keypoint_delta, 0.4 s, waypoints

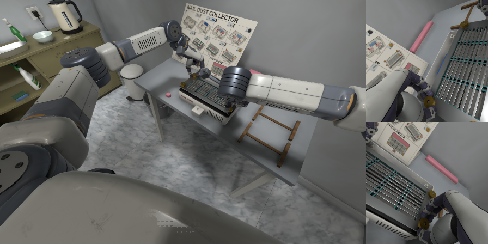R 189 428 375, 1 100 2, 67 -2 74, 17, tips 16 30 124, 24 61 125, 6 63 125, -10 42 57, -22 41 52. L 58 429 600, 2 100 0, -97 2 -23, 17, tips 16 -31 124, 24 -62 125, 6 -63 126, -10 -43 56, -22 -42 51. Base. Head 23 54. Camera 521, 0 81 58, 100 0 0

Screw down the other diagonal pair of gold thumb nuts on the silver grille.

R499502501504500518497501472t499504499i499497499m500496498r500501498l500501499 L502501502512500518481501484t497488497i500502500m500505498r500500500l500500500 B500500500
